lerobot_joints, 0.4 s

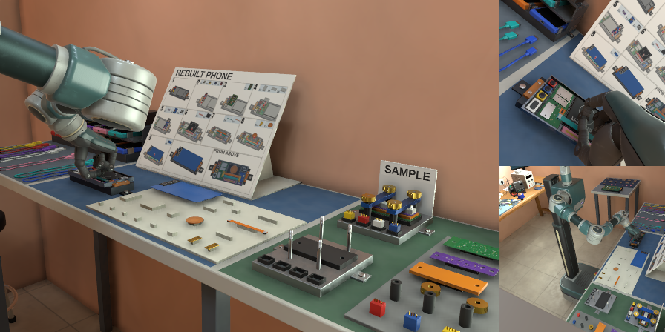R joints 67 13 -94 98 29 -82 91, 508 112 18, 1 2 -100, 100 2 1, 0, tips 16 41 103, 22 50 104, 7 45 63, -10 43 57, -22 42 51. Torso joints 685. Base. Camera -48 -876 332, 72 65 -25, 68 -74 1
{"j1.pos": 66.7, "j2.pos": 13.1, "j3.pos": -94.2, "j4.pos": 97.9, "j5.pos": 28.5, "j6.pos": -82.1, "j7.pos": 90.7, "grip.pos": 0, "thumb_x.pos": 16.1, "thumb_y.pos": 40.6, "thumb_z.pos": 103.1, "index_x.pos": 22.1, "index_y.pos": 49.6, "index_z.pos": 104.2, "middle_x.pos": 6.5, "middle_y.pos": 44.7, "middle_z.pos": 63.2, "ring_x.pos": -10.0, "ring_y.pos": 43.0, "ring_z.pos": 56.5, "little_x.pos": -21.9, "little_y.pos": 41.6, "little_z.pos": 51.4, "t1.pos": 684.9, "forward.pos": 0.0, "left.pos": 0.0, "turn_left.pos": 0.0}

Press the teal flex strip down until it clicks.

{"j1.pos": 66.5, "j2.pos": 13.0, "j3.pos": -94.4, "j4.pos": 97.7, "j5.pos": 28.8, "j6.pos": -82.9, "j7.pos": 90.4, "grip.pos": 0, "thumb_x.pos": 18.9, "thumb_y.pos": 46.9, "thumb_z.pos": 102.4, "index_x.pos": 21.4, "index_y.pos": 45.1, "index_z.pos": 103.8, "middle_x.pos": 6.5, "middle_y.pos": 45.4, "middle_z.pos": 62.7, "ring_x.pos": -10.2, "ring_y.pos": 42.5, "ring_z.pos": 57.0, "little_x.pos": -21.5, "little_y.pos": 41.7, "little_z.pos": 51.6, "t1.pos": 683.6, "forward.pos": 0.1, "left.pos": -0.1, "turn_left.pos": 0.0}
